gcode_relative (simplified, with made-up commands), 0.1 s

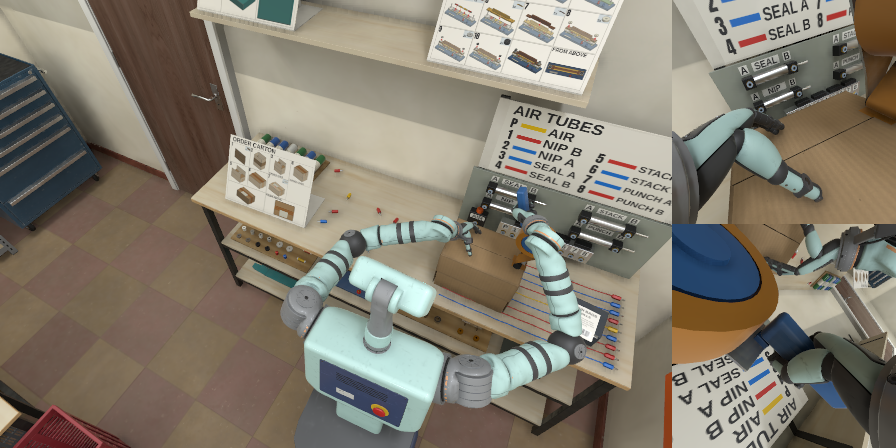R 635 -271 423, 97 -23 1, 22 90 -38, 0, tips 36 55 84, 16 30 81, 4 28 69. L 594 -155 205, 3 -51 -86, -99 9 -9, 81, tips 18 12 103, 18 -88 105, 4 -91 105. Base. Camera -339 -109 1323, 56 29 -77, 42 -91 -4

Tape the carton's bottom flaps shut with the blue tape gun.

T1 G91 G1 X0.8 Y11.5 Z-2.4 A-1.7 B0.2 C0.0 S0.0
